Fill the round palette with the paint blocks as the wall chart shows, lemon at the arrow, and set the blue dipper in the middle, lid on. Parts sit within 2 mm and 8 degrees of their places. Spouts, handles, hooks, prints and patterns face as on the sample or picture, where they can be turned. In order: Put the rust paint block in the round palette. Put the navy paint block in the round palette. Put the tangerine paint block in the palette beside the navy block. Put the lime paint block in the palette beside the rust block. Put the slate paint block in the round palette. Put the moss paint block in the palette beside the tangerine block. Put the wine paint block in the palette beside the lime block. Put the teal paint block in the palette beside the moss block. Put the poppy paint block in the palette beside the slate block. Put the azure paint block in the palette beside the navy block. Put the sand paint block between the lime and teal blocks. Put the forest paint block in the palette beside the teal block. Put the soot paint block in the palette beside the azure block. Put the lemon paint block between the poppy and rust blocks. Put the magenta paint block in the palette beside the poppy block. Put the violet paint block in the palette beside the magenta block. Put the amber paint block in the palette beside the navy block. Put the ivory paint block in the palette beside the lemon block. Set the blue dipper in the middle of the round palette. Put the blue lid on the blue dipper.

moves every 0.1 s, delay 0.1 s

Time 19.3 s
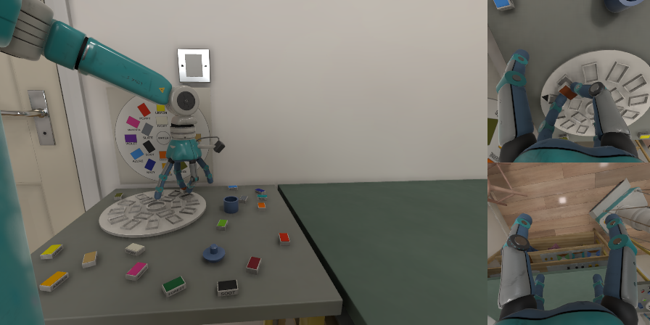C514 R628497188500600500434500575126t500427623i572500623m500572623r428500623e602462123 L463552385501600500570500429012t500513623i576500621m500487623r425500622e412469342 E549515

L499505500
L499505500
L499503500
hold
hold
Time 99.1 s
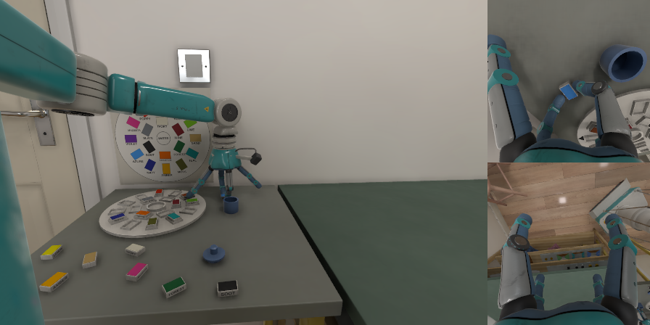C515 R628497190500600500434500575126t500427623i572500623m500572623r428500623e601461125 L488557391501600501533500406017t500514623i596500609m500484623r406500610e429492350 E549515

L499497500t500495500m500505500
L499493500t500498499m500504498
L499484499t500495497i498500502m500509495r499500499
L497478498t500492495i495500504m500514492r502500502
L488479495t500491495r505500504
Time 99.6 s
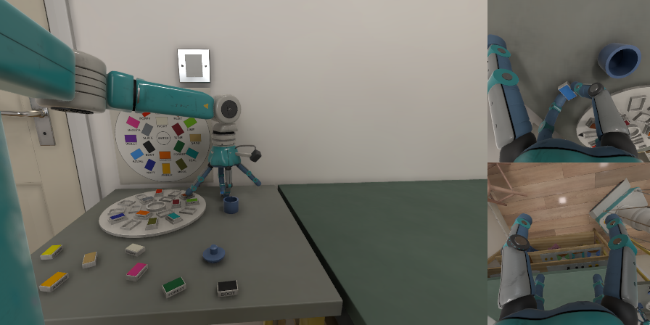C515 R628497190500600500434500575126t500427623i572500623m500572623r428500623e601461124 L488553391501600500533500406014t500513623i596500609m500486623r406500611e427489350 E549515

L475484490t500490495i495500504r506500505
L458491483499499499500t500491495i495500504m500513494r506500504
L445496478i495500504r505500503
L440498476500499500500i494500504r504500503
L438499474i494500504r505500503
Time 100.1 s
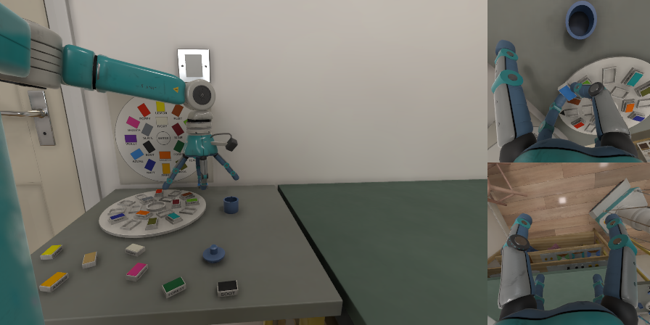C515 R628496190500600500434500575126t500427623i572500623m500572623r428500623e602461125 L467548383501600500534500406013t500512623i588500615m500486623r414500617e406473341 E549515

L438499474
L438499475i495500503m500514493r502500501
L444500478500499500500r502500501
L452502482r503500501
L469505489i497500501
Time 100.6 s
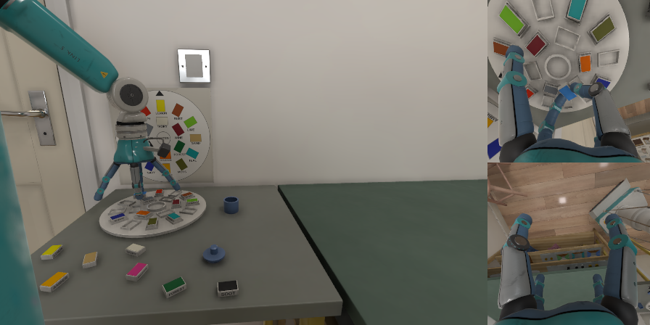C515 R628497190500600500434500575126t500427623i572500623m500572623r428500623e602461125 L435549369501600500535500406013t500512623i581500620m500486623r418500619e401444328 E549515

L483507494
L493505497i498500501r504500502
L498502499i497500501
L500501500
hold
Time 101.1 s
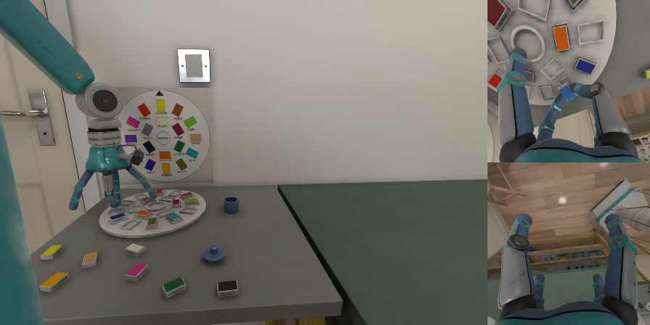C515 R628497190500600500434500575126t500427623i572500623m500572623r428500623e602461124 L428552367501600500535500406013t500512623i577500621m500486623r424500622e401443327 E549515

hold
hold
hold
L500499499500499500500
L500500499500498500500
L500502499500498500500
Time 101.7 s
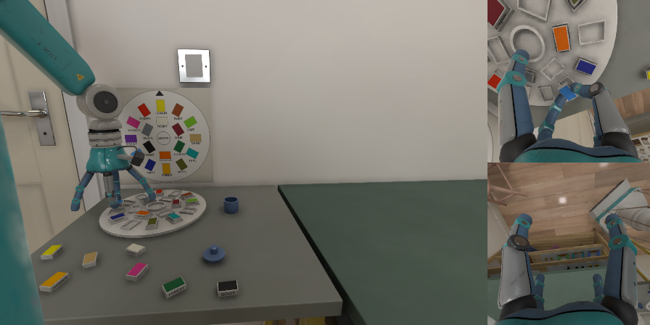C515 R628497190500600500434500575126t500427623i572500623m500572623r428500623e602461125 L429552367501600500537500407013t500512623i576500621m500486623r425500622e401444328 E549515

L499503499500498500500
L499504500
L500504500
L500503500
hold
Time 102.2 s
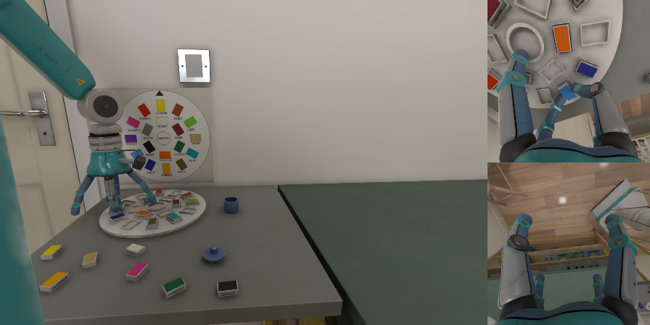C515 R628497190500600500434500575126t500427623i572500623m500572623r428500623e602461125 L429555367501600500539500408013t500512623i576500621m500486623r425500622e401446328 E549515

L499500499
hold
hold
Lt500496498m500507497
L500499499t500500501m500501500
Lt500501500m500498500
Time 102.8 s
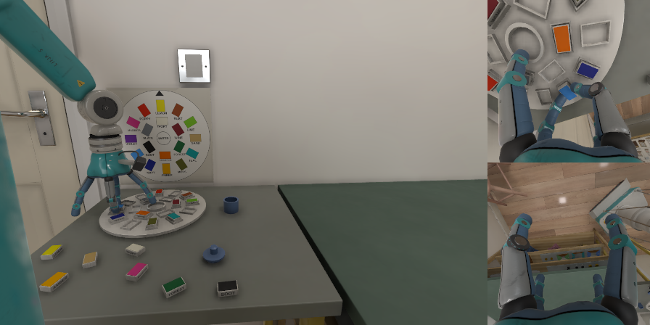C515 R628497190500600500434500575126t500427623i572500623m500572623r428500623e601461125 L429555367501600500539500408014t500513623i576500621m500486623r425500622e401445328 E549515

L499500500t500502499m500497500
Lt500503499m500496500
Lt500508499i506500497m500491500r494500497
L500497500t500511500i513500493m500490500r488500494
L500493499i514500492r488500493
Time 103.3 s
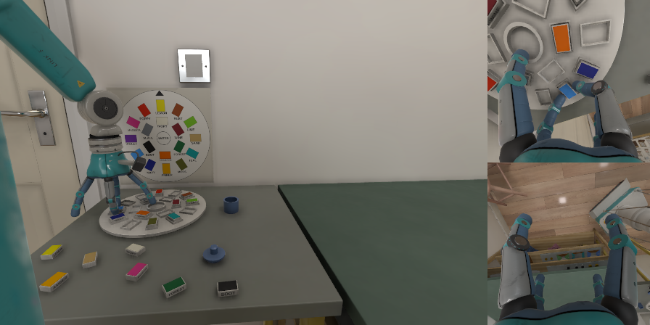C515 R628497190500600500434500575126t500427623i572500623m500572623r428500623e602461125 L428555367501600500539500408025t500519623i578500620m500481623r422500621e401446328 E549515

L500486499i513500491r489500493
L500480500i509500493r494500495
L500477500i507500495r494500496
L500478500r495500496
L500485500
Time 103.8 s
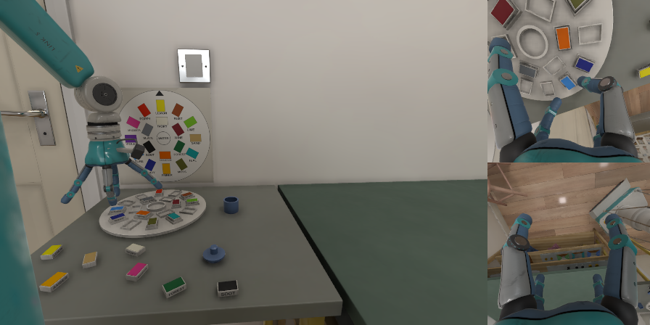C515 R628497190500600500434500575126t500427623i572500623m500572623r428500623e602461125 L429546367501600500538500408039t500526623i595500610m500474623r410500614e402438324 E549515

L500492500i501500499r495500496
L499496500r495500496
hold
hold
hold
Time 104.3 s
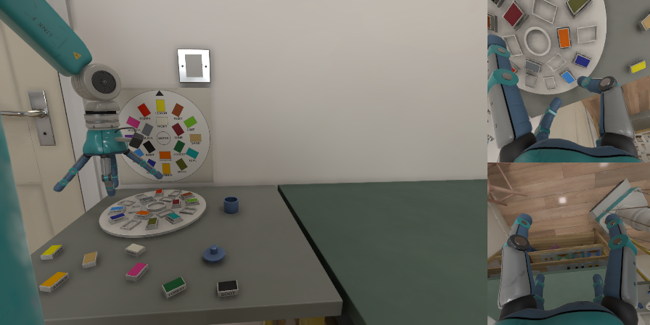C515 R628497190500600500434500575126t500427623i572500623m500572623r428500623e602461125 L428543367501600500538500408039t500526623i596500608m500474623r404500609e402437323 E549515

hold
hold
L500500500
hold
L500499500
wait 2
L500499499
R500496500e500497500 Le498501501
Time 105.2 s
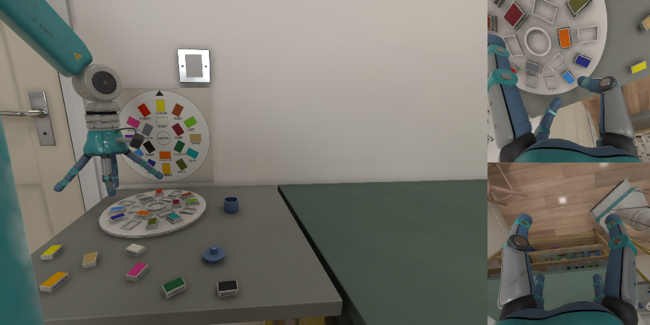C515 R628497190500600500434500575126t500427623i572500623m500572623r428500623e602461125 L429543367501600500538500408039t500526623i596500608m500474623r404500609e402437324 E549515

R500493500e500495500 Le497500503
R499491500e500493500 L499500500e497499505
R499489499e500491500 Le498499506
R500486499e500488500 L500500500e497498506
R500484500e500486500 Le497498506
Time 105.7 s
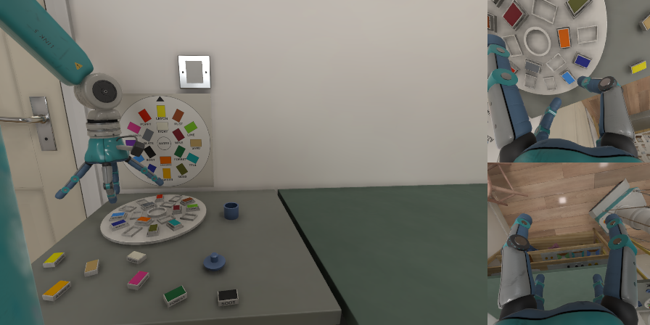C515 R624497190500600500434500575126t500427623i572500623m500572623r428500623e597462125 L424549367501600500539500408039t500526623i596500608m500474623r404500609e396442326 E549515

R499482500e500485500 Le496498507
R499481500e500484500 Le495498507
R500480500e500482500 Le495498507
R500479500e500481500 Le496499507
R500477500e500481500 Le496499506
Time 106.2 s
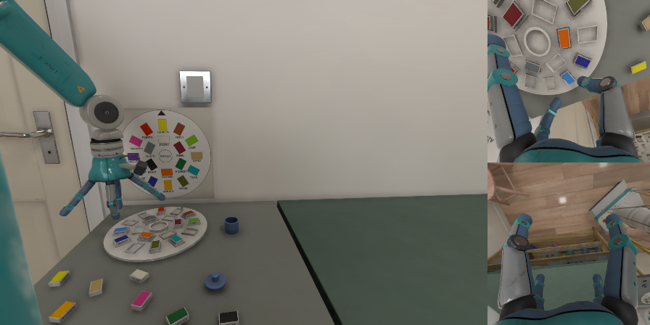C515 R628496189500600501434500575126t500427623i572500623m500572623r428500623e602463124 L429559366501600500538500408039t500526623i596500608m500474623r404500609e399450329 E549515

R499477499e500482500 Le496499505
R499478499e501483500 Le496499505
R500478500e500481500 Le496499505
R500479500e500480500 L499499500e497499505
R499480500e500480500 Le497499504
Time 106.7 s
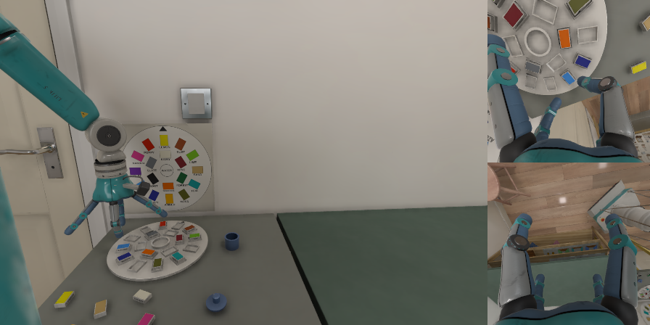C514 R628496187500600500434500575126t500427623i572500623m500572623r428500623e601463123 L428570364501600500538499408039t500526623i596500608m500474623r404500609e396461330 E549515

R499482500e500480499 Le498499504
R500484500e500482499 Le499499503
R500485500e500486500 Le499499502
R500487500e500489500 Le499500501
R500489499e500491500 L500498500e499499501
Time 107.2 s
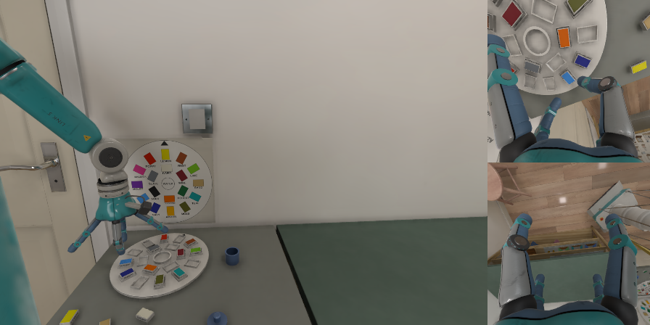C515 R628499192500600500434500575126t500427623i572500623m500572623r428500623e601467127 L429582370501600500538500408039t500526623i596500608m500474623r404500609e396473337 E549515

R500492499e500493500
R499495499
R499497500
hold
hold
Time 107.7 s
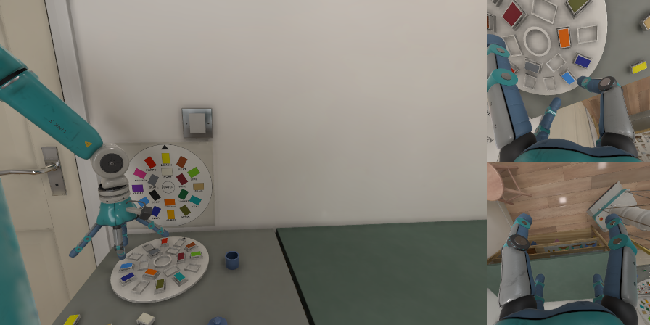C514 R628497186500600500435500576126t500427623i572500623m500572623r428500623e601464121 L430582365501600500538500407039t500526623i596500608m500474623r404500609e397472332 E549515

L501498496t500502500m500498500
L502498489500499500500t500506500m500494500
L506498474500497500500
L510499458500496500500
L514499446500496500500
L516500439500495500500
